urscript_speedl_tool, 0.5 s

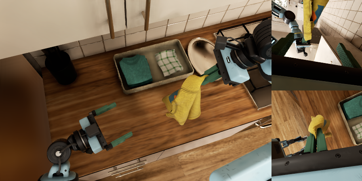R 209 567 300, -53 85 -7, -11 1 99, 4. L -47 676 206, 87 4 49, -49 1 87, 105. Base. Camera 1944, 0 91 42, 100 -1 0

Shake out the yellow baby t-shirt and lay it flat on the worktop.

speedl(in_tool([0.000, 0.000, 0.000, 0.00, 0.00, 0.00]), a=5) # right
rq_move(251) # right
speedl(in_tool([0.000, 0.000, 0.000, 0.00, 0.00, 0.00]), a=5) # left
rq_move(12) # left
set_base([0.000, 0.000, 0.000])
